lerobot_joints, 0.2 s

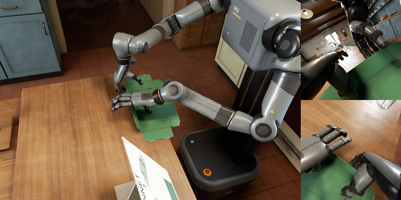R joints 47 26 -41 88 52 -100 54, 562 -61 68, -58 9 -81, 82 0 -58, 69, tips 17 4 124, 27 89 125, 6 90 125, -16 89 122. L joints 14 26 -46 102 -17 -45 62, 591 31 32, 39 -20 -90, -90 14 -42, 96, tips 18 37 106, 32 -129 106, 6 -131 108, -20 -130 104. Torso joints 651. Base. Camera 733 749 799, -22 -68 -70, -96 27 3
{"right_j1.pos": 46.6, "right_j2.pos": 26.4, "right_j3.pos": -41.5, "right_j4.pos": 88.0, "right_j5.pos": 52.3, "right_j6.pos": -99.6, "right_j7.pos": 54.0, "right_grip.pos": 72, "right_thumb_x.pos": 16.7, "right_thumb_y.pos": 3.9, "right_thumb_z.pos": 123.9, "right_index_x.pos": 27.4, "right_index_y.pos": 89.4, "right_index_z.pos": 125.0, "right_middle_x.pos": 5.6, "right_middle_y.pos": 89.7, "right_middle_z.pos": 124.7, "right_ring_x.pos": -16.4, "right_ring_y.pos": 89.3, "right_ring_z.pos": 121.7, "left_j1.pos": 14.3, "left_j2.pos": 26.2, "left_j3.pos": -45.8, "left_j4.pos": 102.5, "left_j5.pos": -16.9, "left_j6.pos": -45.0, "left_j7.pos": 61.6, "left_grip.pos": 100, "left_thumb_x.pos": 17.5, "left_thumb_y.pos": 37.3, "left_thumb_z.pos": 105.9, "left_index_x.pos": 31.8, "left_index_y.pos": -129.5, "left_index_z.pos": 106.2, "left_middle_x.pos": 5.6, "left_middle_y.pos": -131.0, "left_middle_z.pos": 107.7, "left_ring_x.pos": -20.5, "left_ring_y.pos": -130.3, "left_ring_z.pos": 103.8, "t1.pos": 650.7, "forward.pos": 0.0, "left.pos": 0.0, "turn_left.pos": 0.0}

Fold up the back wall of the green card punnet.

{"right_j1.pos": 42.8, "right_j2.pos": 28.7, "right_j3.pos": -42.1, "right_j4.pos": 96.8, "right_j5.pos": 47.8, "right_j6.pos": -98.1, "right_j7.pos": 57.2, "right_grip.pos": 70, "right_thumb_x.pos": 16.8, "right_thumb_y.pos": 3.8, "right_thumb_z.pos": 123.9, "right_index_x.pos": 27.5, "right_index_y.pos": 86.4, "right_index_z.pos": 125.0, "right_middle_x.pos": 5.6, "right_middle_y.pos": 88.2, "right_middle_z.pos": 124.6, "right_ring_x.pos": -16.4, "right_ring_y.pos": 90.3, "right_ring_z.pos": 120.7, "left_j1.pos": 12.4, "left_j2.pos": 25.0, "left_j3.pos": -45.2, "left_j4.pos": 100.1, "left_j5.pos": -22.2, "left_j6.pos": -41.3, "left_j7.pos": 63.9, "left_grip.pos": 100, "left_thumb_x.pos": 16.8, "left_thumb_y.pos": 37.0, "left_thumb_z.pos": 106.0, "left_index_x.pos": 31.5, "left_index_y.pos": -129.4, "left_index_z.pos": 105.6, "left_middle_x.pos": 5.6, "left_middle_y.pos": -130.3, "left_middle_z.pos": 108.1, "left_ring_x.pos": -20.8, "left_ring_y.pos": -130.5, "left_ring_z.pos": 104.4, "t1.pos": 650.1, "forward.pos": -0.1, "left.pos": 0.0, "turn_left.pos": 0.0}
